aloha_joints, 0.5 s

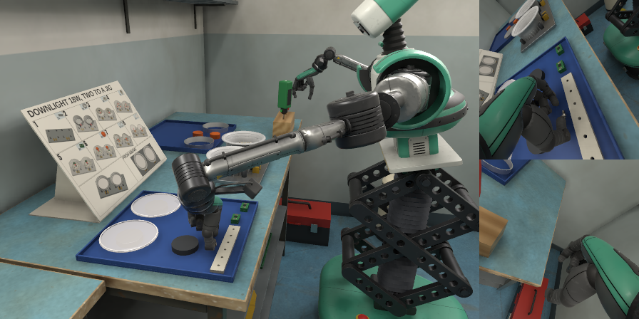R joints 141 124 -108 122 -106 75 -172, 383 -518 899, 1 -1 -100, 99 -17 1, 35, tips 15 13 125, 15 81 125, 6 43 74, -10 40 66, -22 39 59. L joints 102 69 -108 40 139 -92 -114, 472 566 792, -1 0 -100, -17 99 0, 11, tips 17 -29 106, 17 -65 108, 6 -43 74, -10 -40 66, -22 -39 60. Torso joints 158. Base. Camera 263 1178 1229, 22 -91 -36, -97 -24 0
[1.781, 1.203, -1.886, 0.697, 2.427, -1.606, -1.992, 0.11, 0.017, -0.029, 0.106, 0.017, -0.065, 0.108, 0.006, -0.043, 0.074, -0.010, -0.040, 0.066, -0.022, -0.039, 0.060, 2.467, 2.169, -1.884, 2.127, -1.855, 1.315, -3.001, 0.36, 0.015, 0.013, 0.125, 0.015, 0.081, 0.125, 0.006, 0.043, 0.074, -0.010, 0.040, 0.066, -0.022, 0.039, 0.059, 0.158, 0.000, 0.000, 0.000]

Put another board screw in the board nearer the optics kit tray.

[1.753, 1.193, -1.882, 0.682, 2.436, -1.600, -2.014, 0.09, 0.017, -0.031, 0.106, 0.017, -0.062, 0.108, 0.006, -0.043, 0.074, -0.010, -0.040, 0.067, -0.021, -0.039, 0.060, 2.467, 2.169, -1.885, 2.127, -1.855, 1.315, -3.001, 0.36, 0.015, 0.012, 0.125, 0.015, 0.080, 0.126, 0.006, 0.044, 0.075, -0.010, 0.041, 0.066, -0.021, 0.039, 0.059, 0.158, 0.000, 0.000, 0.000]
